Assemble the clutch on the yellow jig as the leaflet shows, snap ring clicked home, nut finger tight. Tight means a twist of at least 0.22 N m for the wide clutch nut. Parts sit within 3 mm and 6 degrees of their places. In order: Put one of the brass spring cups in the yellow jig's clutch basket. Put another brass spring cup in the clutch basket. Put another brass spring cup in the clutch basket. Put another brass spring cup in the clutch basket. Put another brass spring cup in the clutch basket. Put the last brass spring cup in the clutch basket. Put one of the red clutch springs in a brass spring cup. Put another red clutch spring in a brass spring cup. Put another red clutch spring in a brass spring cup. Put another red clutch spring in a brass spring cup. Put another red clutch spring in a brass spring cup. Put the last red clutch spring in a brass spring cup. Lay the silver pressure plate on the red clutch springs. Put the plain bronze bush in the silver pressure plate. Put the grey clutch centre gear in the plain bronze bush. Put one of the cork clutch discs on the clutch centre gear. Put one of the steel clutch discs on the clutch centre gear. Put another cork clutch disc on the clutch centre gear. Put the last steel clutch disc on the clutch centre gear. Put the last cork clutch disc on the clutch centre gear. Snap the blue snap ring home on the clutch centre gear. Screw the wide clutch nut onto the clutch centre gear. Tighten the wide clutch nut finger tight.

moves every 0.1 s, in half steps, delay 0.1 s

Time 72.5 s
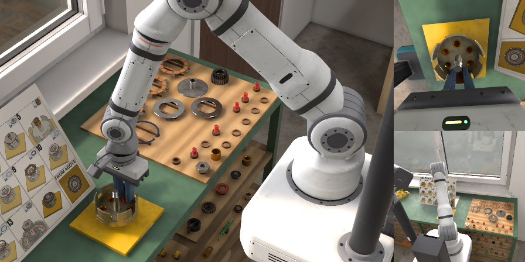C542 R467784508499600500414499551017e507643503

R507410507501502498508
R527434531501516498500
R550474557498528499500
R565502575498536499500
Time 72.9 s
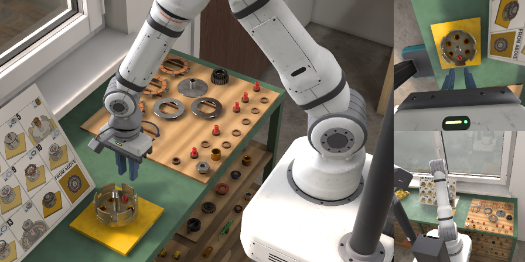C542 R471769513499600501418499557025e519632503

R569510580500538500500
R570512581500538500500
R570512581500538500500
R570512581501538498500
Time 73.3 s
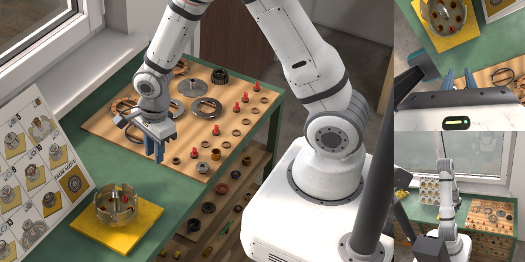C542 R484771527499600500434499575025e525630513

R572512579501538498500
R572512579501538498500
R569514580500538500500
R557526564500532500500
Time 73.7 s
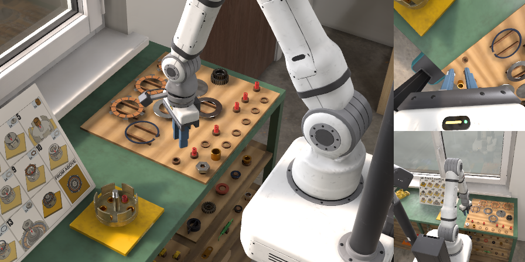C542 R501774547499600500461500592025e530630525

R541538546501522498500
R520540524501510498500
R506532509
R502518501
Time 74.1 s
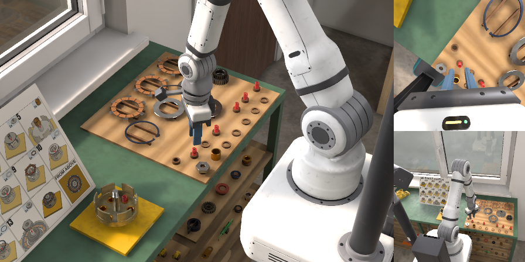C542 R508780555499600499474500596025e531634535

R501508498
hold
hold
hold
R500518500
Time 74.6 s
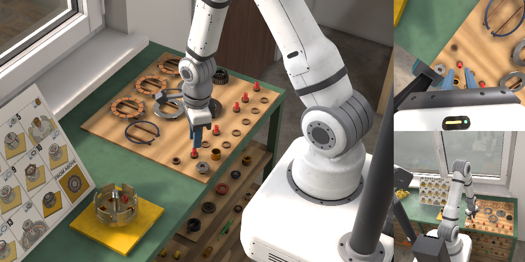C542 R508783555499600500474500596025e529636537

R500534500
R500538500500502500500
R500530500
R501516498
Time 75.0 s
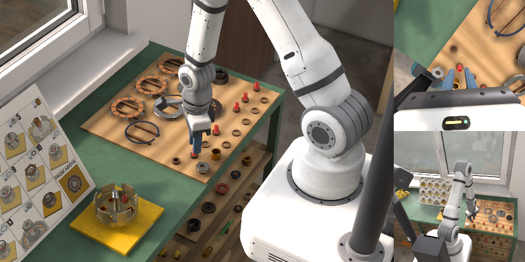C542 R508788555499600500474500597025e526640540

R500506500
hold
R500498500500500500482
hold
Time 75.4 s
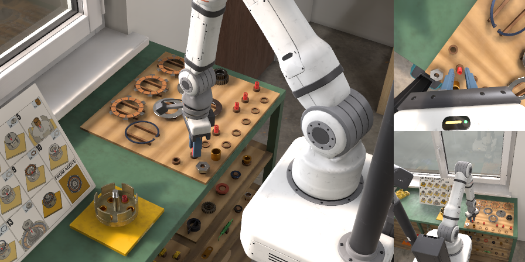C542 R508791555499600500474500597025e524642541

hold
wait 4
R500500500500500500504
hold
hold
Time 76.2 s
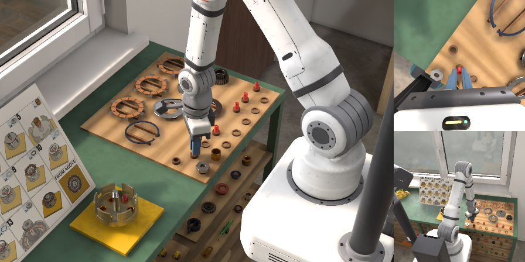C542 R508790555499600500474500597011e524642541

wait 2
R500478500
R498454496500498500500
R483438476500490500500
R463436452500482500500
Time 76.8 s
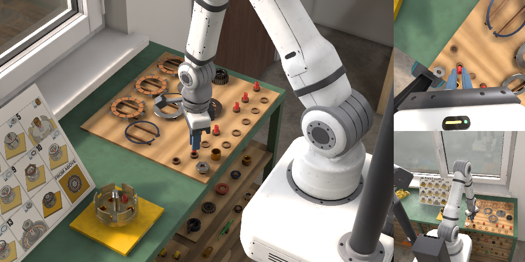C542 R508784554499600500473500596011e527638538

R444448434500476500500
R436460424500472500500
R432468419500470500500
R432468416500470500500
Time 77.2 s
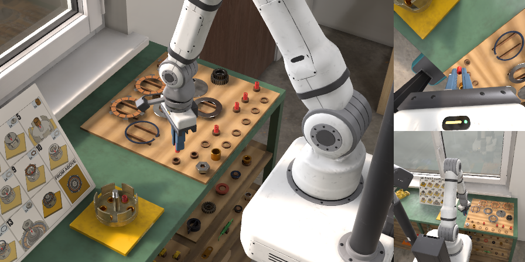C542 R496774540499600501456499590011e528630523

R432470416500470500500
R432470416499470502500
R430474415497468500500
R430480415497468500500
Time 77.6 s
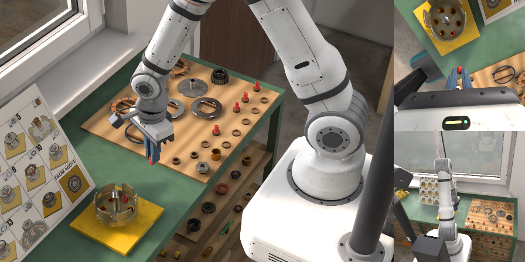C542 R481767522499600501437499578011e526628510

R429486414500468500500
R429492414500468500500
R430500415499468502500
R437512422497470500500
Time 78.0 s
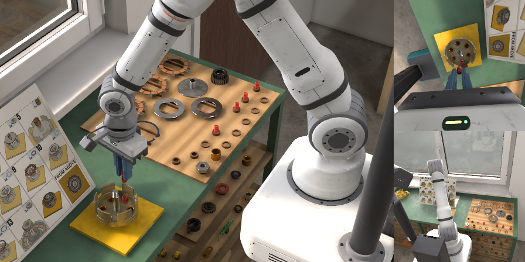C542 R466764503499600501420499561011e521630500

R459542450497482500500
R480568479500494500500
R495564497
R500542500
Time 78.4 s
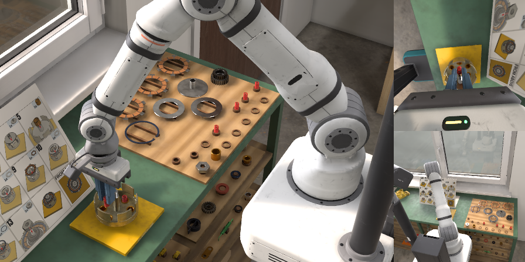C542 R459772494500600501414500551011e512638494

R502518501499500502500
R502506501
hold
hold
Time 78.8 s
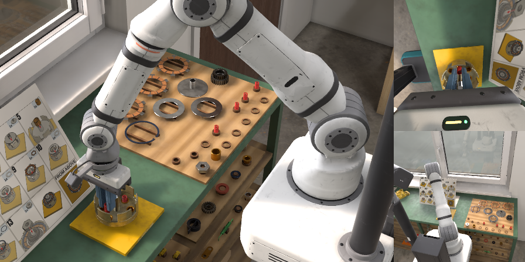C542 R459778494499600500414499551011e508641494

R500512500
R502524501
R502524501
R502518501
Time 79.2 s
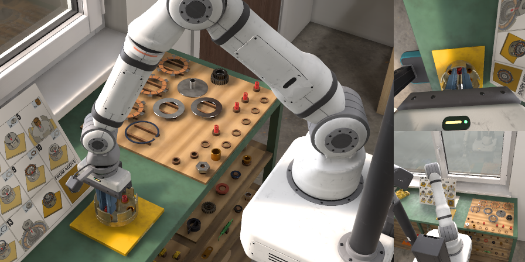C542 R459780494499600500414499551011e506642494

R500512500
R498510499
R501506498
hold
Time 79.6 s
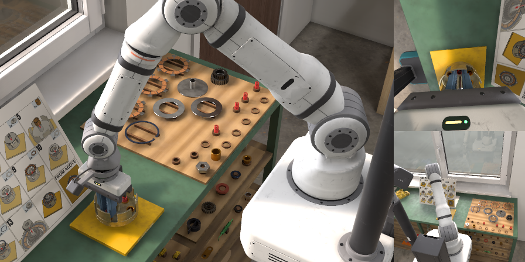C542 R459784494499600500414499551011e505645494

hold
R500500500
R500502500
R500508500
R500516500500500500515
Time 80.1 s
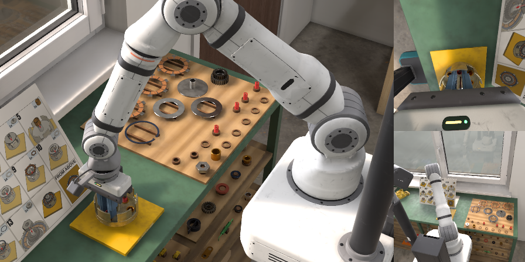C542 R459784494499600500414499551011e504645494

R500512500500500500506
R500504500
hold
hold
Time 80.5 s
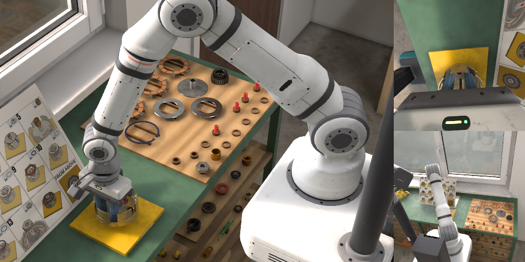C542 R459786494499600500414499551020e503646494

hold
hold
hold
R500476500
R499450502
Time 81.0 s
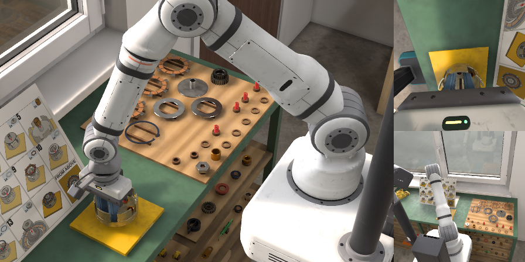C542 R459786494499600500414499551017e503646494

R502420504
R509408511500502500508
R531434539500514500500
R554474569500526500500
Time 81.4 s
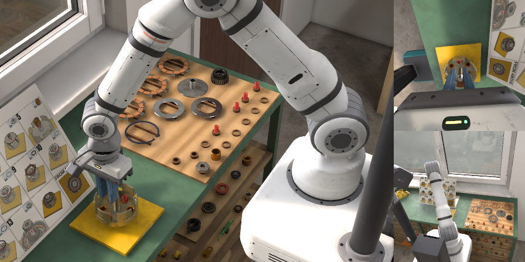C542 R459772495499600500414499552017e513637495

R566500587500532500500
R568506591500534500500
R571508591501534498500
R571508591501532498500
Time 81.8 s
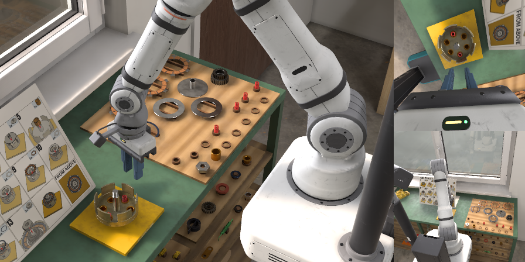C542 R474769515498600500430499571025e520631504

R571508591500532500500
R571508591500532500500
R569508590501532498500
R569508590501532498500
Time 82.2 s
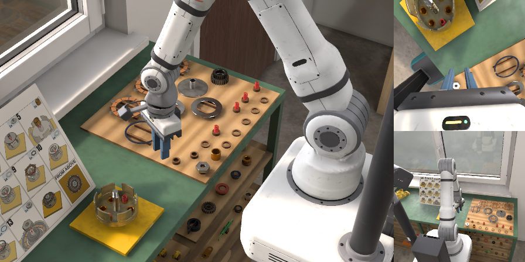C542 R489771534499600500448500586025e526629516

R569508590501534498500
R570508592500534500500
R568508591500532500500
R568508591501532498500
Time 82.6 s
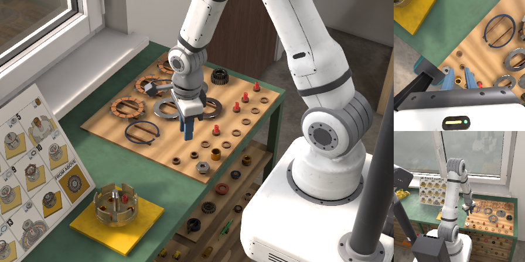C542 R504773553499600499471500596025e533629528

R570508592501532498500
R568512588501532498500
R559522576501528498500
R544532560501520498500
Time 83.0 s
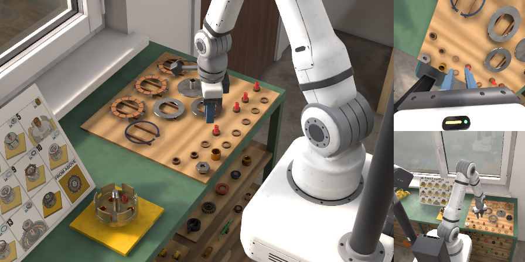C542 R519775572499600499494500600025e541631540

R525538534501512498500
R508536513
R499522502
hold
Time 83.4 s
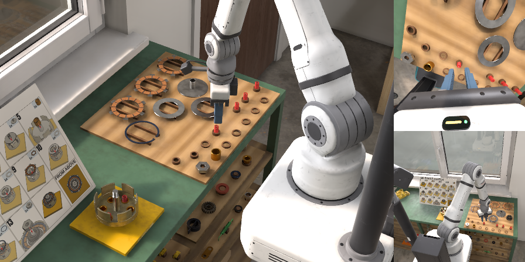C542 R523782578500600500502500600025e542637550

hold
hold
R500500500
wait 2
R498518499
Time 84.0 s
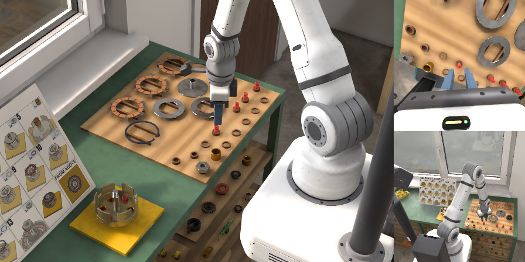C542 R523783578500600500501500600025e541638550

R497536498
R496540499
R498530499
R501516498
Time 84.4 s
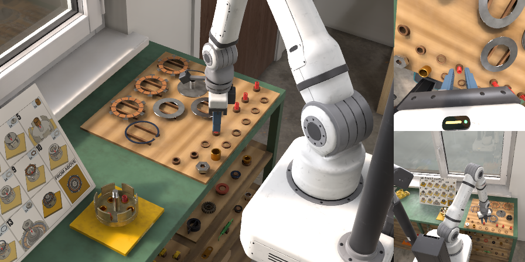C542 R522789578500600500502500600025e539642554

hold
hold
R500498500502500501482
hold
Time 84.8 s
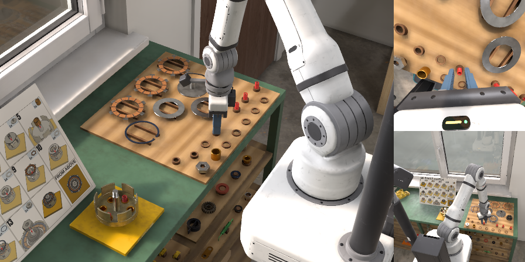C542 R523791578500600500501500600025e538644555

hold
hold
hold
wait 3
R500478500
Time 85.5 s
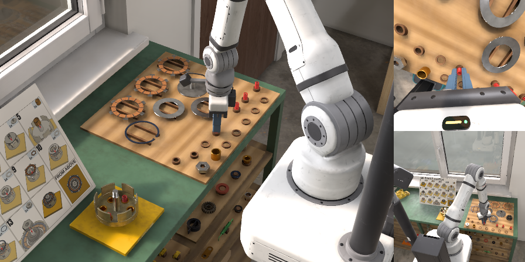C542 R523790578499600501501499600011e538643555

R498454496
R482442473
R463444448
R449456426
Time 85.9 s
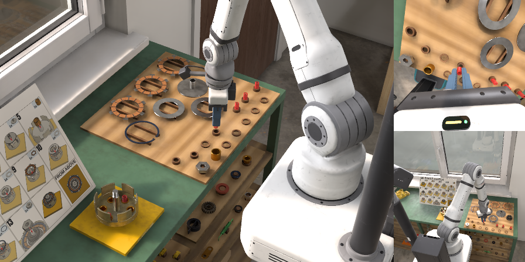C542 R521783575499600501502499600011e540637549

R443470414
R439478409
R438478408
R438478408
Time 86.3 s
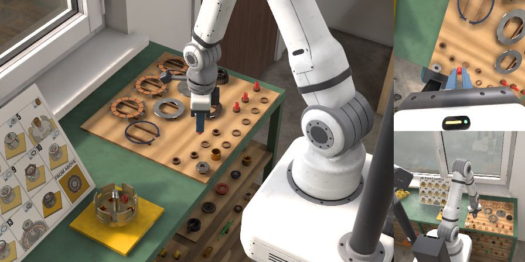C542 R509775558499600501502499600011e535631534

R439480409
R439480409
R438478408
R438478408
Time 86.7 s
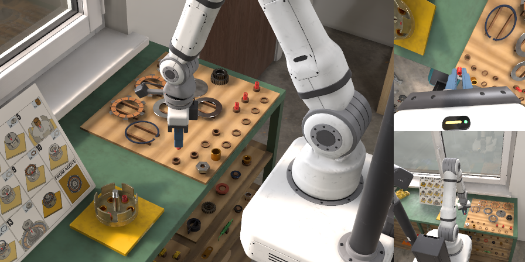C542 R498771541499600501501499600011e531628520

R438480408
R436482409
R436484409
R436494407
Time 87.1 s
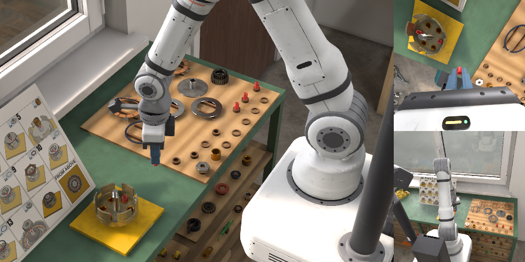C542 R485767521499600501501499600011e527627507

R440508412
R459538440
R481564472
R493562493
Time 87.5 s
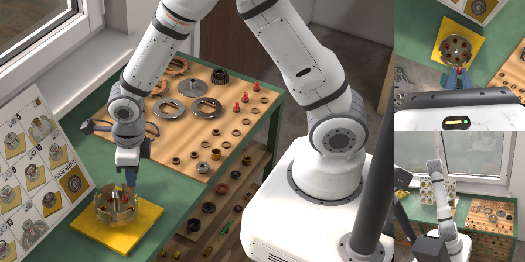C542 R472768502499600501501499600011e520631498

R498544499
R500520500
hold
hold
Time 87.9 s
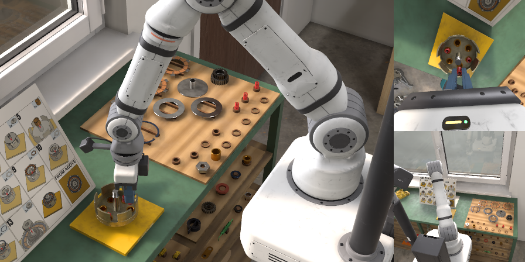C542 R471778501499600500501500600011e513637498

R500500500
R500502500
R500512500
R500524500
R500524500
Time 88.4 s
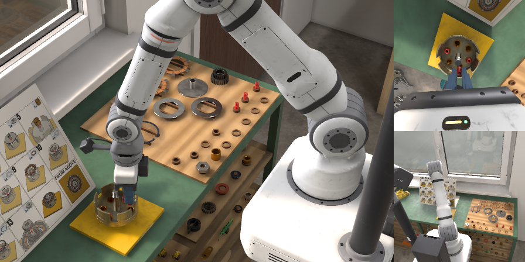C542 R471779501499600500501500600011e512637498

R502518501
R500512500
R500510500
R500506500
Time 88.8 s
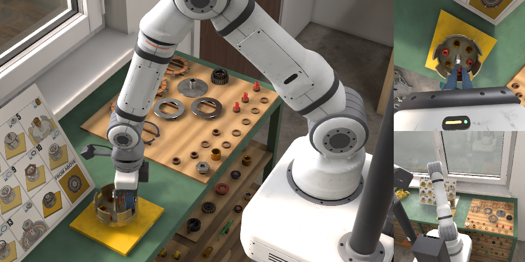C542 R471783501499600500502500600011e509640498

hold
hold
hold
R500510500
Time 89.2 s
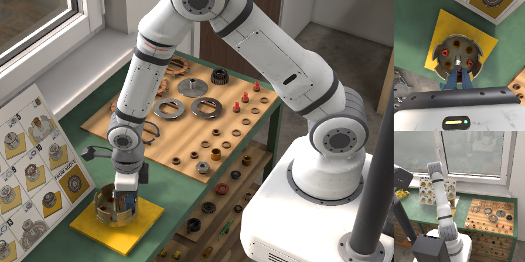C542 R471784501499600500501500600011e508641499

R500516500500500500515
R500514500500500500506
hold
hold
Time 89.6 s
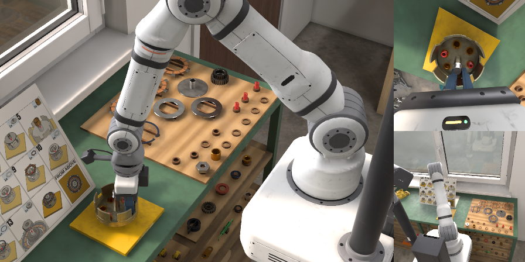C542 R471787501499600500501500600017e507643499

hold
hold
R500478500
R500452500
R500424500
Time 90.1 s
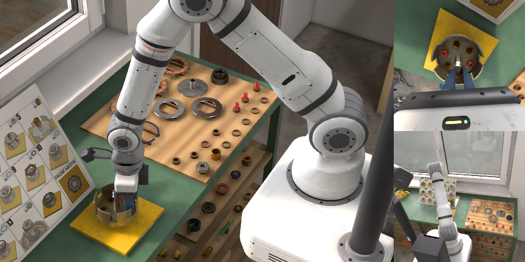C542 R471785501499600500501500600017e508642499

R505412506500500500508
R522432535
R544466567
R554492587
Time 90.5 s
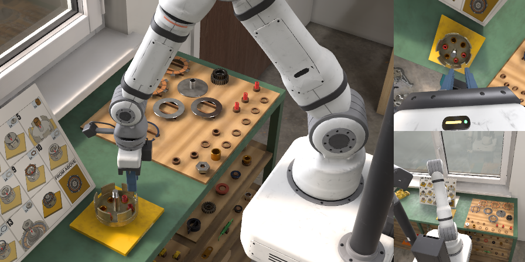C542 R474769506499600500501500600025e520631500

R559504590
R562506589
R561506591
R559506590
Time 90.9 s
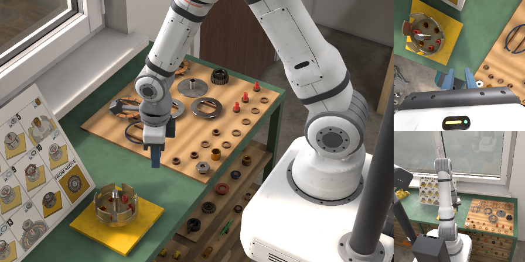C542 R487769525499600500501500600025e526628510

R559508590
R558508592
R560508593
R561506591
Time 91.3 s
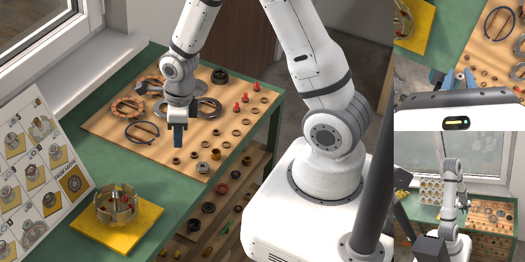C542 R499771544499600500501500600025e532628522

R561506591
R560508593
R558508592
R558508592
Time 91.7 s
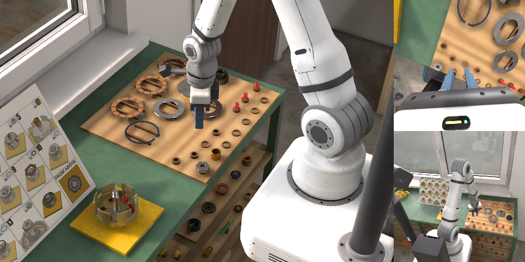C542 R512772564499600500501500600025e539629534

R561508591
R560508593
R560508593500500500500
R558508592
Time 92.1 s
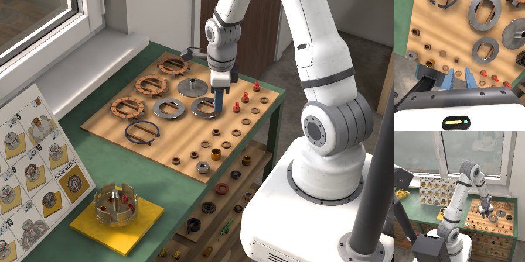C542 R525773583499600500501500600025e546632545

R558510589
R548522575
R536534557
R518538530
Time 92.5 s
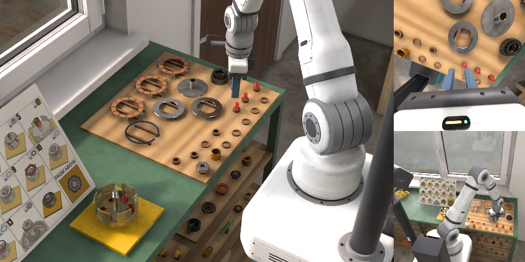C542 R536777600499600500501500600025e553637556

R506532509
R500518500
R500506500
R500502500
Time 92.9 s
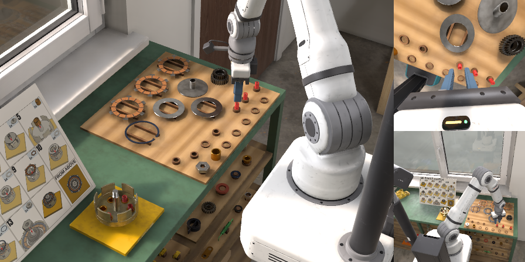C542 R537782602499600500501500600025e553642562

hold
hold
hold
R502518501
R503534502
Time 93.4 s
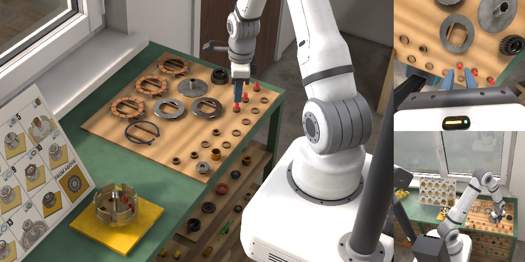C542 R537783602499600500501500600025e553642562

R502538501
R500530500
R501516498
hold
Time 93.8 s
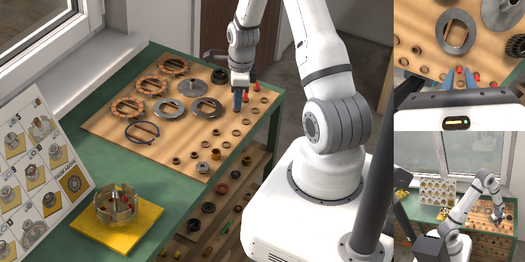C542 R538790603499600500501500600025e552647566

hold
R500500500500500500482
hold
hold
hold
